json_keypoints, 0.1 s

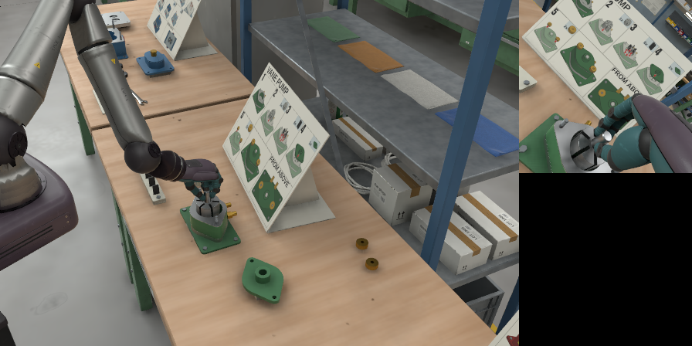R 476 -83 108, 19 -4 -98, 95 -23 20, 7, tips 15 36 124, 24 57 126, 6 58 125, -10 43 56, -22 42 51. Base. Camera -226 -866 927, 61 53 -59, 66 -75 1
{"arm": {"points": [452.3, -77.3, 225.1, 462.7, -79.4, 104.9, 488.3, -85.7, 110.2], "thumb": [14.6, 35.5, 124.5], "index": [24.1, 57.0, 125.9], "middle": [5.9, 57.9, 124.8], "ring": [-10.0, 42.7, 55.6], "little": [-21.7, 41.6, 51.0]}, "base": [0.0, 0.0, 0.000]}

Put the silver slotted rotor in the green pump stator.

{"arm": {"points": [452.0, -77.0, 210.3, 466.0, -80.0, 90.7, 485.0, -84.7, 94.7], "thumb": [19.4, 63.6, 112.4], "index": [20.9, 40.5, 119.1], "middle": [5.0, 46.1, 118.8], "ring": [-10.4, 42.5, 56.0], "little": [-21.3, 41.6, 51.0]}, "base": [0.0, 0.2, 0.000]}
